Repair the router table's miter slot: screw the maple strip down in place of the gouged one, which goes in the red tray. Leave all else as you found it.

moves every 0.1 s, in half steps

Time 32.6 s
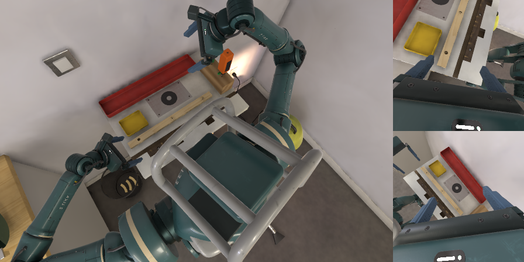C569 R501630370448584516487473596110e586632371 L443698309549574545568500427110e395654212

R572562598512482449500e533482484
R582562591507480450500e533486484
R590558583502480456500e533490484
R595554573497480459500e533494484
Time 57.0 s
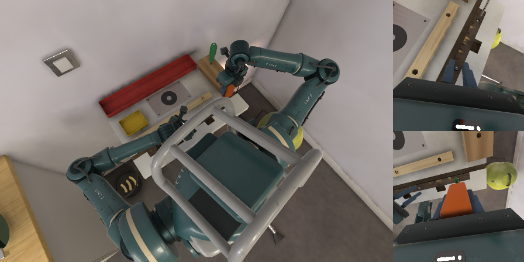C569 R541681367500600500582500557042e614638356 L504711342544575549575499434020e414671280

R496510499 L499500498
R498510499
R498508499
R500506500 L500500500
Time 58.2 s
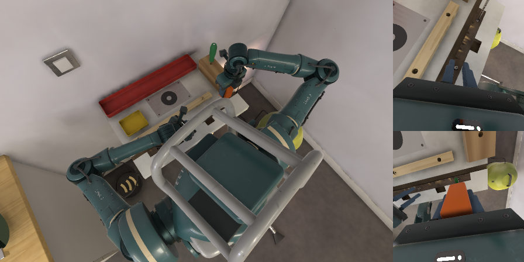C569 R540683366501600501582499557042e614638357 L504711341544575549575499434020e414671280

hold
hold
hold
hold
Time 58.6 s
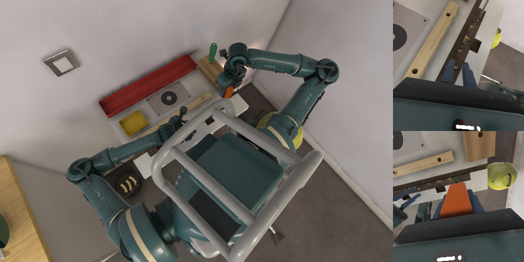C569 R540683366501600501582499557042e614638357 L504711341544575549575499434020e414671280

hold
R501516502 L499510502
R501516502 L499520502
R500516500 L499526502
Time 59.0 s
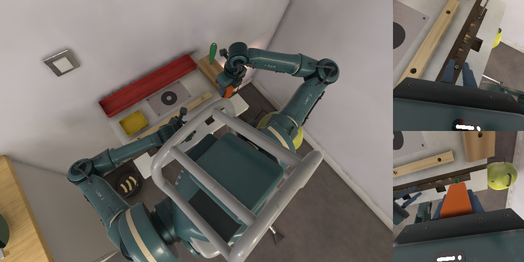C569 R540682366501600500582499557042e614638357 L504713341544575549575499434020e414672280

R500514500 L499524502
R500514500 L499514502
R501514502 L499504502
R501514502
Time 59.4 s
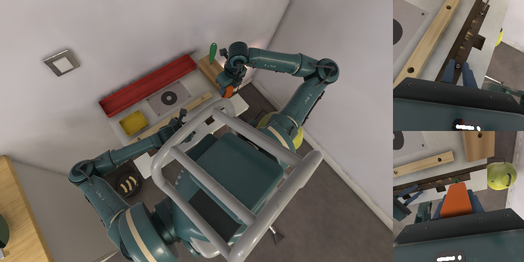C569 R540682366501600500582499557042e614638357 L504716341544575549575499434020e414674279

R500512500 L501500502500500500480
hold
hold
R501514502
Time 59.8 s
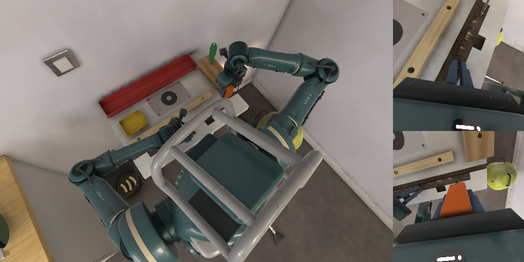C569 R540681366501600501582499557042e614638357 L504716341544575549575499434008e414674279

R501514502
R501514502
R500514500
R500512500
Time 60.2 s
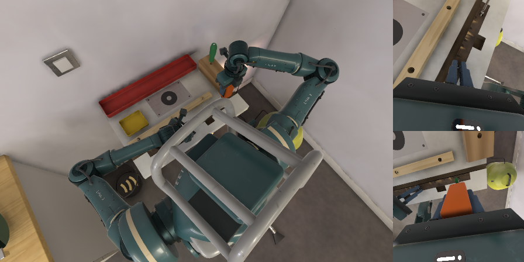C569 R540681366501600500582499557042e614638357 L504716341544575549575499434008e414674279

hold
hold
hold
R500514500
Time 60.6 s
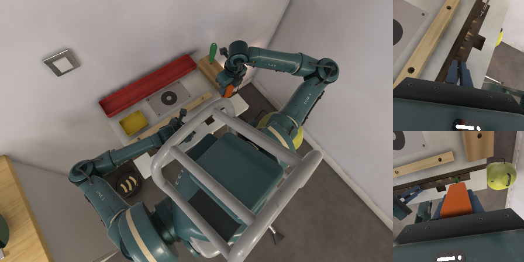C569 R540681366501600500582499557042e613638357 L504716341544575549575499434008e414674279

hold
hold
hold
R502494499 L501484502
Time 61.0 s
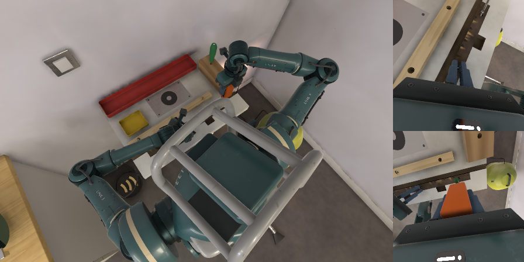C569 R540681366501600500582499557042e613638357 L504716341544575549575499434008e414674279

R505474503 L499464502
R520454511 L487446506
R539450520 L472442510
R561466533 L446460524e472458483
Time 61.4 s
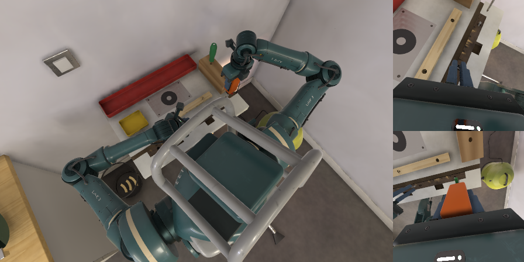C569 R546672369500600500582500557042e616638355 L500704343544575549575499434008e412668279

R580486542 L425484536
R586496546 L415500539
R583498545 L422506534
R569498537 L448516523
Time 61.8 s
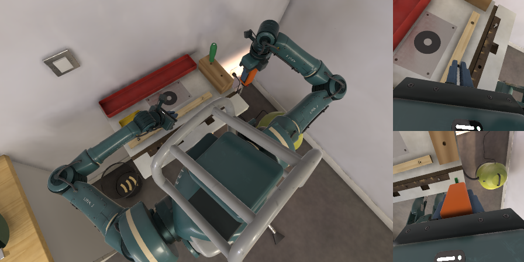C569 R564671379500600500582500557042e624646347 L483704351544575550576499435008e406664273

R551500527 L476524511
R529500515 L493518504
L498508501
hold
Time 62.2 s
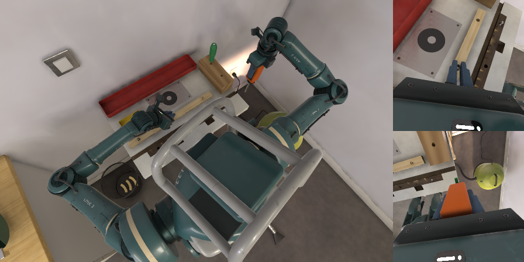C569 R569672381500600500582500557042e626648344 L482707352544575550576499435008e406665271

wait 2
R500498500
L500502500
L499506498
L499512498
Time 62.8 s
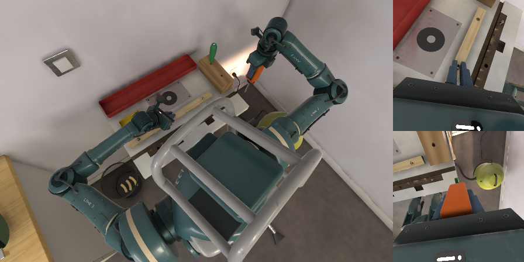C569 R569672381500600500582500557042e626648344 L482708351544575550576499435008e406665271

L499516498
L500514500
hold
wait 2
L500504500
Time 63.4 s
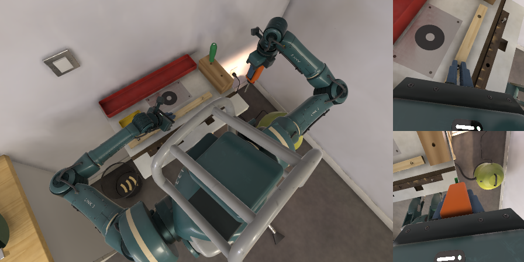C569 R569672381500600500582500557042e626648344 L482710351544575550576499435008e406667271

L500508500500500500512
hold
hold
hold
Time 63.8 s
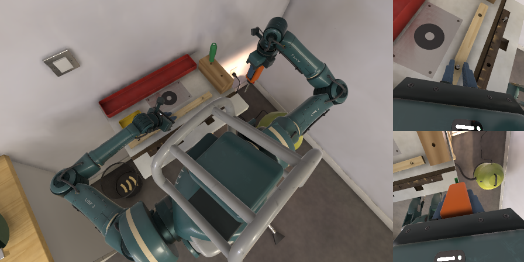C569 R569672381500600500582500557042e626648344 L482711351544575550576499435020e406667271

L500496500
L500482500
L504468501
L524462506
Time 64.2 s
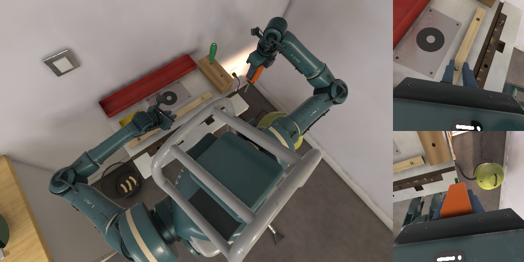C569 R569672381500600500582500557042e626648344 L483707352544575550576499435020e406666271

L549466513500498500500e522480542
L575480522
L593496526502496499500
L601506525502496499500
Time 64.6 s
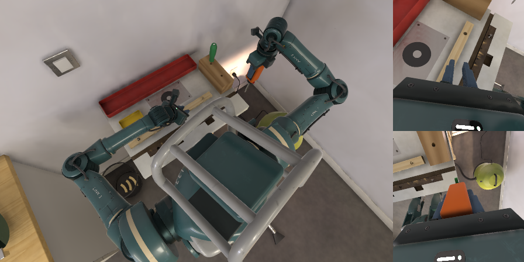C569 R569672381500600500582500557042e626648344 L499704356543575551577499436020e414664283

L601504525502496499500
L599504526502496499500
L601504525501494498500
L599506526
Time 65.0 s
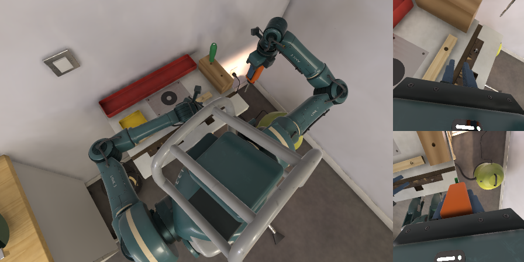C569 R569672381500600500582500557042e626648344 L521705362542574552579499439020e430667296

L601504525502496499500
L596508525502496499500
L585514522502496499500e580504527
L554524514e551510512
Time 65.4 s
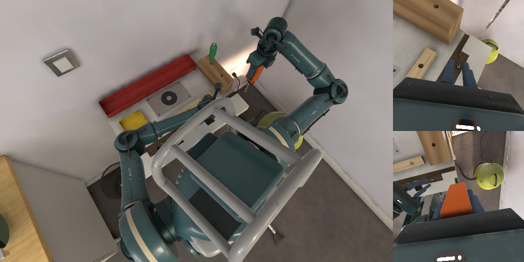C569 R569672381500600500582500557042e626648344 L540708367540574554580499440020e449669304

L522528504e521512502
L502522501
hold
L498500501502500499500
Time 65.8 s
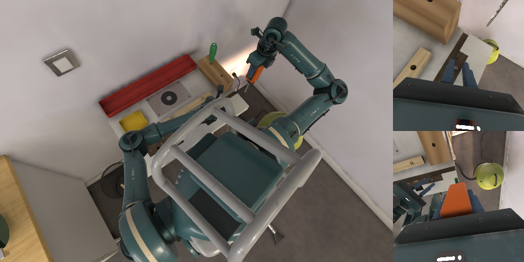C569 R569672381500600500582500557042e626648344 L541711367540574554580500441020e452671304

hold
L499500498
L500502500
L498510501
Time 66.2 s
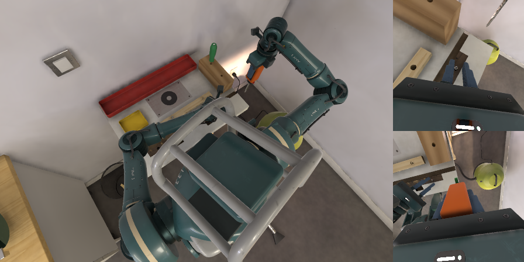C569 R569672381500600500582500557042e626648344 L541711367541573555580500441020e452671304

L499518502
L497524503
L499522502
L498514501
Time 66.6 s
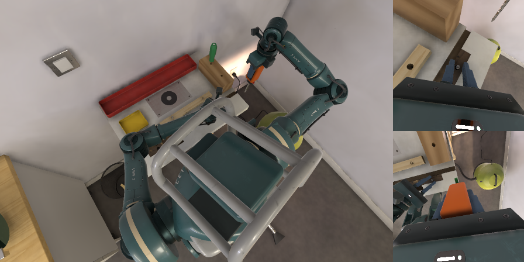C569 R569672381500600500582500557042e626648344 L541716368541573555580500441020e452673303

hold
hold
L500500500500500500480
hold
hold
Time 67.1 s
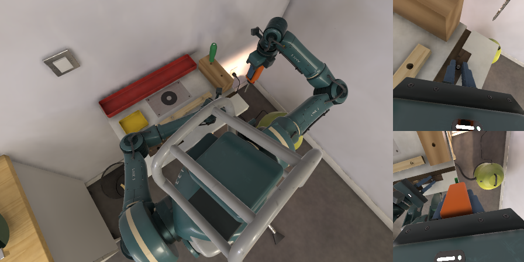C569 R569672381500600500582500557042e626648344 L540716368541573555580500441011e452673303

hold
hold
hold
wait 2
L500482500
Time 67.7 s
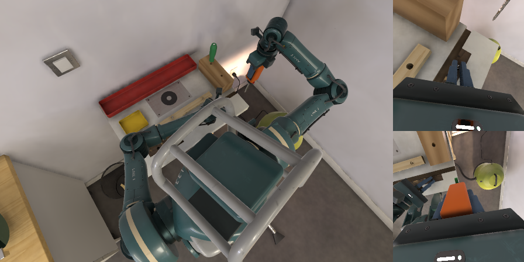C569 R569672381500600500582500557042e626648344 L540716368541573555580500441008e452673303

L498464501
L487446506
L472442512
L444460524
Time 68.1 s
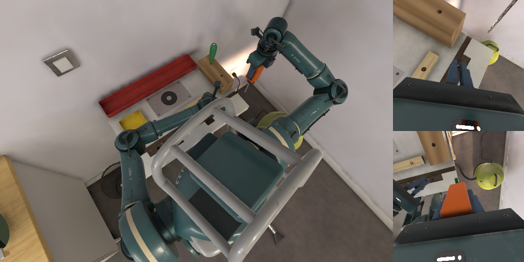C569 R569672381500600500582500557042e626648344 L536705370541573555580500441008e450668304

L423486536
L414500541
L423504536
L449514525
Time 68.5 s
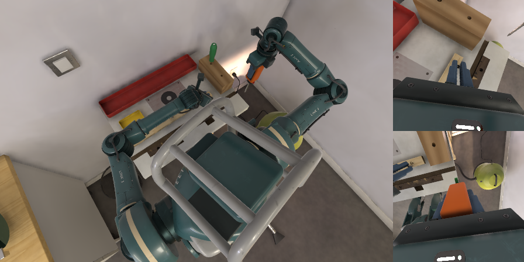C569 R569672381500600500582500557042e626648344 L520705378541573555581500441008e440667301

L476522511
L492518502
hold
hold
hold
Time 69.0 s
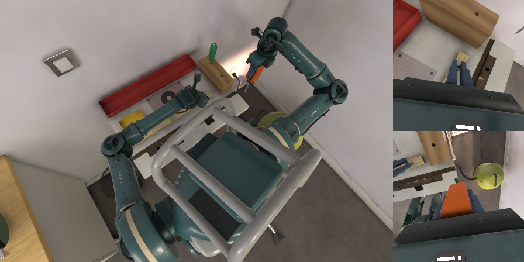C569 R569672381500600500582500557042e626648344 L518708378540573555581500441008e439668300

L500504500
L500510500
L500516500
L502516499
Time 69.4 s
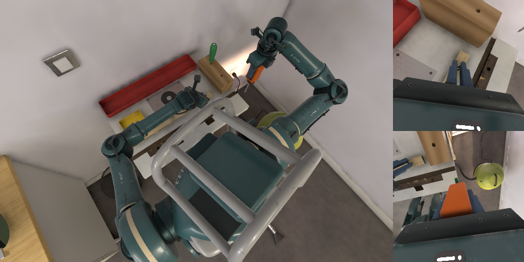C569 R569672381500600500582500557042e626648344 L518710378541573555581500441008e439669300

L500510500
hold
hold
hold
L499504498
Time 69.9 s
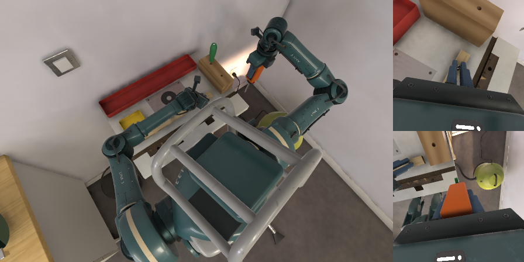C569 R569672381500600500582500557042e626648344 L518711378540573555581500441008e439670300

L500506500500500500512
L500506500
hold
hold
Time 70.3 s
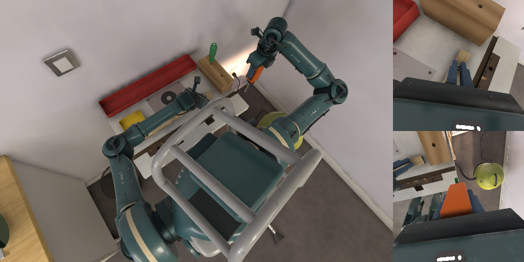C569 R569672381500600500582500557042e626648344 L518712378540573555581500441012e440671299

hold
hold
L500496500
L500482500
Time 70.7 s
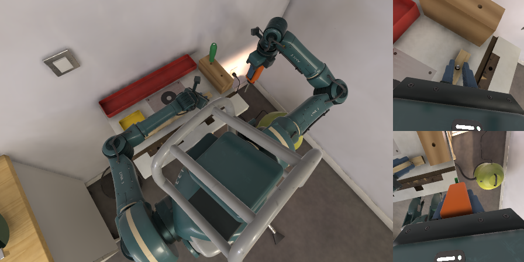C569 R569672381500600500582500557042e626648344 L518712378540573555581500441020e439670299

L499466496500502500518
L489456482498504501500
L475458463498506501500e459472487
L460474439498512501500
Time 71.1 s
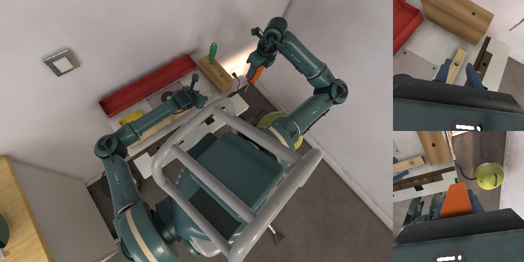C569 R569672381500600500582500557042e626648344 L515703373542574553578500438038e435666298

L448494419499516502500
L442506413497516503500
L443508408497518503500
L443510408496518501500
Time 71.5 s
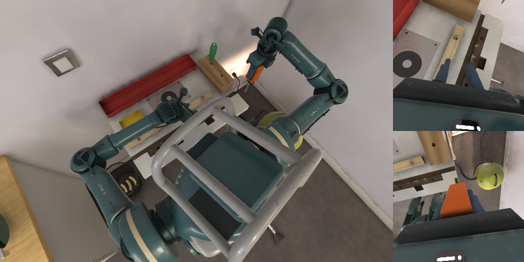C569 R569672381500600500582500557042e626648344 L503703354547575547570500429038e419665287

L443510408496518501500
L441508409495518504500
L443510410495518504500e442488421
L450522421496516501500e453494424
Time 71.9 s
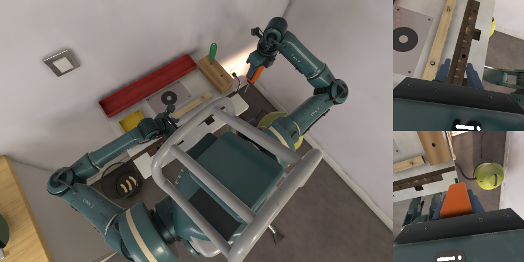C569 R569672381500600500582500557042e626648344 L491705336551577539561500421038e405665271

L459536437496512501500
L476544461498508501500
L492540486
L499526498
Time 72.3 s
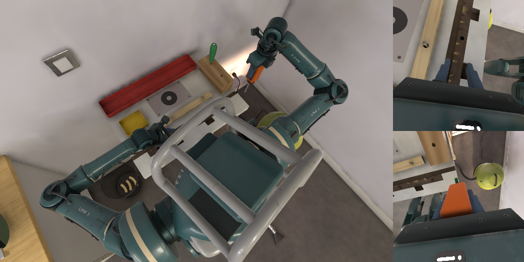C569 R569672381500600500582500557042e626648344 L487713329552577536557499418038e401667261

L500510500
hold
hold
L500508500
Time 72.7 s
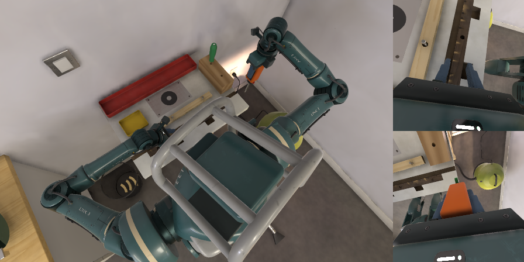C569 R569672381500600500582500557042e626648344 L487714329552577536557499418038e401668261

L501516502
L500522500
L498520501
L498512501
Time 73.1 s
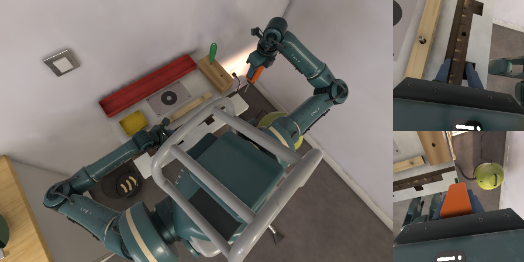C569 R569672381500600500582500557042e626648344 L487718329552577536558499418038e402670261

L500504500
hold
L499500498500500500462
hold
L500500500
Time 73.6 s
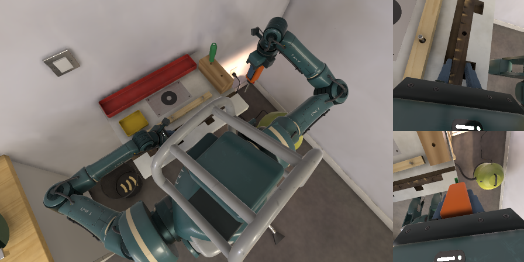C569 R569672381500600500582500557042e626648344 L487718329552577536558499418029e402670261

hold
hold
hold
L500478500
L496454501
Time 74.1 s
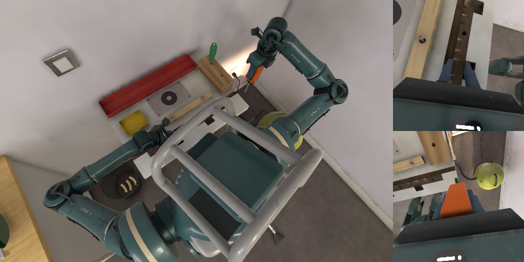C569 R569672381500600500582500557042e626648344 L487717329552577536558499418028e402670261

L478432504500500500500
L457424508500500500500
L441428527
L433444548502500501500
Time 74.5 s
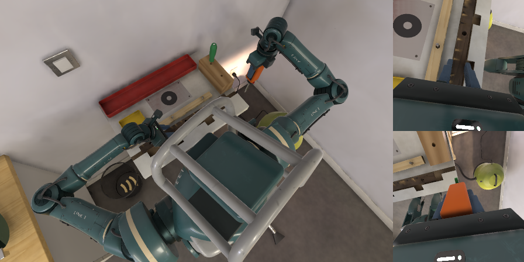C569 R569672381500600500582500557042e626648344 L479703332552578535557499418028e399661259

L431466572505500503500
L432484584507500504500e506488521
L434494589507500504500
L434498589507498504500
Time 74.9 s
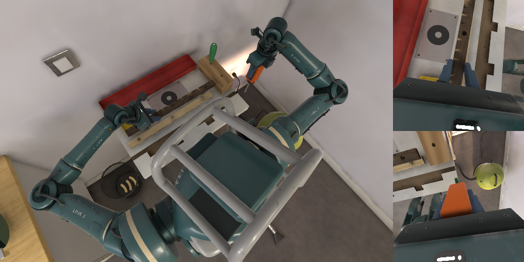C569 R569672381500600500582500557042e626648344 L464698349550578538557504418028e400659263

L434500589507498504500
L434500589507500504500
L434500591507500504500
R500498500498502501500 L436502591507498504500
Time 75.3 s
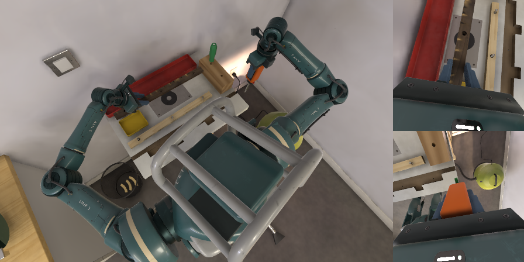C569 R569672381500600500582500557042e626648344 L450698368547578542557509418028e405659273

L439506586507498504500
R499498498500500500500 L444514580507500504500
L460526557
L479532529
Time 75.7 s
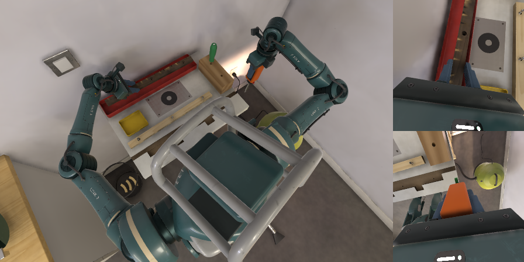C569 R569672381500600499582500557042e626648344 L439701384546577545556514418028e414660284

L491524511
L497508503
hold
hold
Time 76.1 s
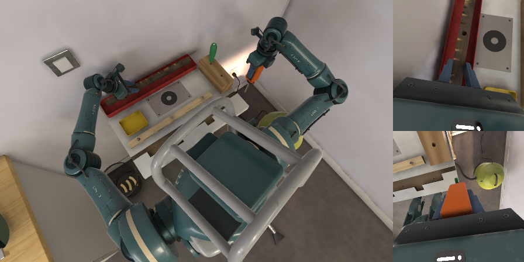C569 R569672381500600499582500557042e626648344 L438704385545577545556515419028e416661286

L498516499502498499500
L496534499504498499500
L496546499
L496542499502498499500
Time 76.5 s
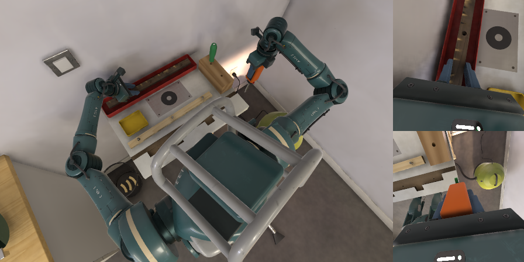C569 R569672381500600499582500557042e626648344 L437710385545576547557516420028e416665285

L498524499
hold
L500498500502500499500
hold
L500500500
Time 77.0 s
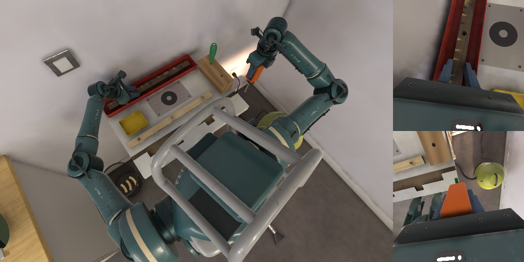C569 R569672381500600499582500557042e626648344 L437713385544576547558516420028e416666284

L500500500500500500510
L500500500500500500509
hold
hold
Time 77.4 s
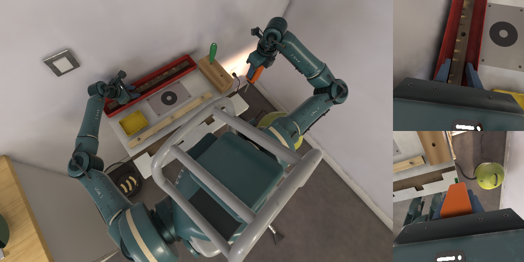C569 R569672381500600499582500557042e626648344 L436713385544576547558516420037e416666285

L499498498
L499490498
L500478500
L500464500
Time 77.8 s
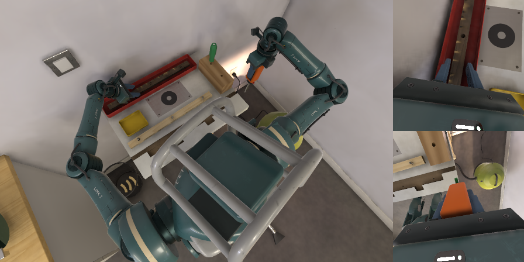C569 R569672381500600499582500557042e626648344 L437710385544576547558516420037e416666284

L503452497
L516444475498500499500
L529446448495500497500
L543466423495500495500
